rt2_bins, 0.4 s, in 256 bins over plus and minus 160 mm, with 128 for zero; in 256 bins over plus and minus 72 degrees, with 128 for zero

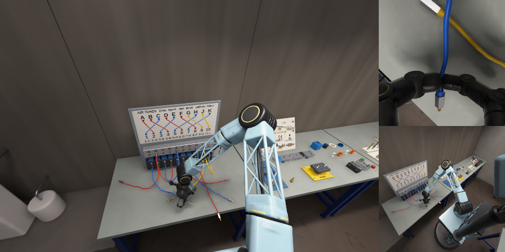R 536 144 41, 0 1 -100, 83 -56 0, 0, tips 0 -11 157, 30 99 175, 0 7 159, -30 100 174. Base. Head -9 36. Camera 27 190 1003, 80 -12 -58, -15 -99 0

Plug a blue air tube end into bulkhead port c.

0 128 128 129 128 128 128 255 128 128 128 128 125 129 128 127 128 128 124 130 128 128 128 128 128
